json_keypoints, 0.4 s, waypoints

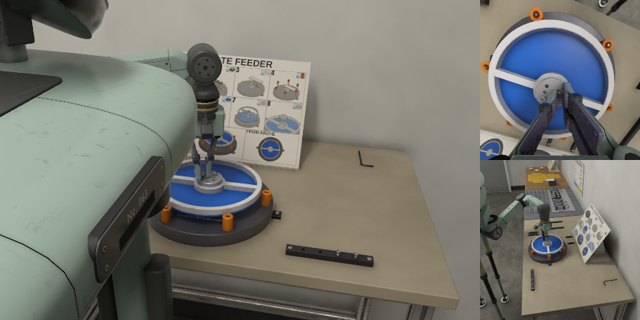R 617 -86 101, 0 0 -100, -34 94 0, 8. Base. Camera -261 -306 589, 88 14 -45, 17 -98 4
{"arm": {"points": [616.9, -85.9, 221.5, 621.7, -98.7, 101.4, 612.2, -72.3, 101.5]}, "base": [0.0, 0.0, 0.000]}

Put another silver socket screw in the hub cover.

{"arm": {"points": [618.4, -88.5, 221.5, 614.9, -108.2, 101.6, 621.8, -69.6, 101.5]}, "base": [0.1, 0.0, 0.000]}
